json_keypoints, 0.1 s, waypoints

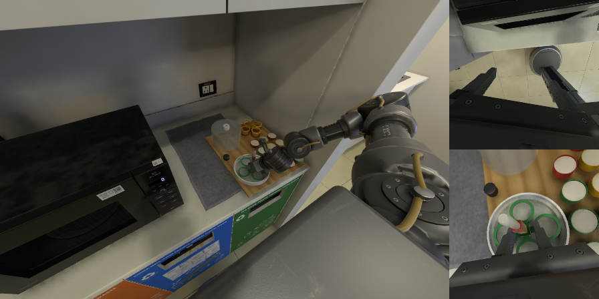R 460 -412 973, 59 -3 -81, -4 -100 0, 37. L 350 330 1312, 0 0 -100, -34 -94 0, 110. Base. Head -32 46. Camera 119 -43 1583, 59 -37 -72, -53 -85 0
{"right": {"points": [389.3, -409.3, 1070.2, 461.0, -383.6, 973.2, 458.7, -441.1, 973.3]}, "left": {"points": [350.4, 330.1, 1432.5, 328.0, 268.7, 1312.7, 372.6, 390.8, 1312.2]}, "base": [0.0, 0.0, 0.000], "head": [-0.557, 0.803]}

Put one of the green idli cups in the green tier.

{"right": {"points": [361.6, -415.9, 1090.1, 433.9, -377.5, 993.2, 430.6, -460.0, 993.3]}, "left": {"points": [350.5, 330.5, 1431.8, 328.5, 269.0, 1312.0, 372.3, 391.4, 1311.6]}, "base": [0.0, 0.0, -0.001], "head": [-0.553, 0.803]}
